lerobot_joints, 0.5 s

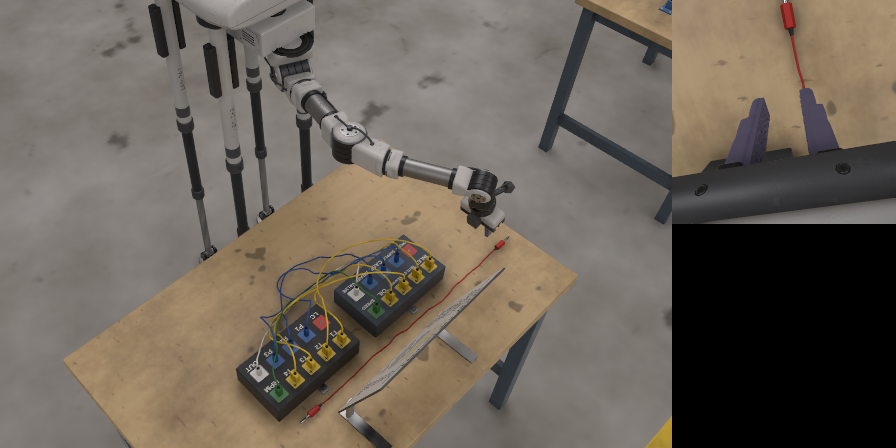R joints 23 93 -91 47 -72 85 -66, 926 74 152, 0 28 -96, 100 0 0, 29. Torso joints 673. Base. Camera 1512 -1082 1649, -45 45 -77, 70 72 1
{"j1.pos": 22.7, "j2.pos": 93.4, "j3.pos": -90.7, "j4.pos": 47.5, "j5.pos": -72.4, "j6.pos": 85.2, "j7.pos": -65.7, "grip.pos": 26, "t1.pos": 672.6, "forward.pos": 0.0, "left.pos": 0.0, "turn_left.pos": 0.0}

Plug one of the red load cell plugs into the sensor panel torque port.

{"j1.pos": 20.3, "j2.pos": 78.4, "j3.pos": -79.6, "j4.pos": 34.9, "j5.pos": -61.4, "j6.pos": 77.7, "j7.pos": -82.6, "grip.pos": 26, "t1.pos": 672.6, "forward.pos": 0.1, "left.pos": -0.2, "turn_left.pos": 0.0}
